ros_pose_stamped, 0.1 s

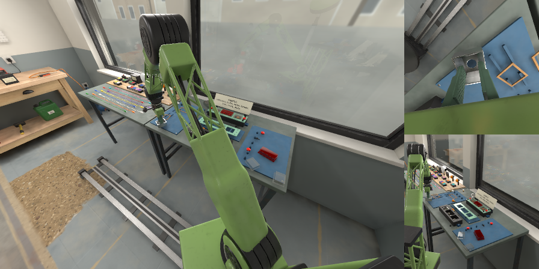R 870 243 869, 0 0 -100, 96 29 0, 27. Base. Head -16 42. Camera 20 172 1474, 71 -20 -67, -28 -96 0
pose: {position: {x: 0.8700, y: 0.2428, z: 0.8691}, orientation: {x: 0.595, y: 0.804, z: -0.001, w: 0.001}}
gripper: {position: 0.0274}
base: {forward: 0.0000, left: 0.0000, turn_left: 0.000}
head: {pan: -0.279, tilt: 0.735}

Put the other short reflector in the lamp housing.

pose: {position: {x: 0.8566, y: 0.2247, z: 0.9021}, orientation: {x: 0.613, y: 0.790, z: 0.001, w: -0.005}}
gripper: {position: 0.0312}
base: {forward: -0.0001, left: -0.0001, turn_left: 0.000}
